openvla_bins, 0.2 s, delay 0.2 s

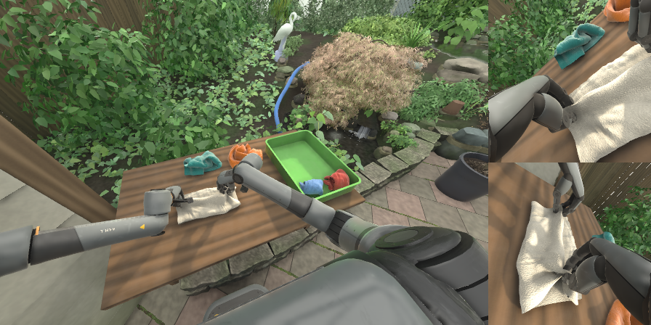R -80 132 757, 0 68 73, -97 -18 17, 0, tips 20 42 121, 25 61 125, 6 56 123, -13 54 121. L -276 180 710, 1 71 71, 28 68 -68, 2, tips 17 -40 122, 25 -58 125, 6 -59 125, -13 -52 121. Base. Camera 681, 0 -68 -73

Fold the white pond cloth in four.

128 131 131 128 127 129 0 128 128 128 128 128 128 128 128 128 128 128 128 128 130 131 132 127 129 0 128 128 128 128 128 128 128 128 128 128 128 128 128 128 128
